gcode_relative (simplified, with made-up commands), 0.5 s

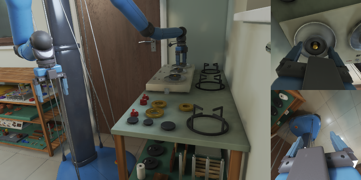R 215 -220 129, 0 0 -100, 0 -100 0, 94. L 167 771 88, 0 0 -100, 11 -99 0, 89. Base. Camera 1010 -464 384, -71 63 -32, 68 73 -7

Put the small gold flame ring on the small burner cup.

T2 G91 G1 X38.9 Y-52.0 Z14.8 A0.0 B0.0 C0.9 S79.3
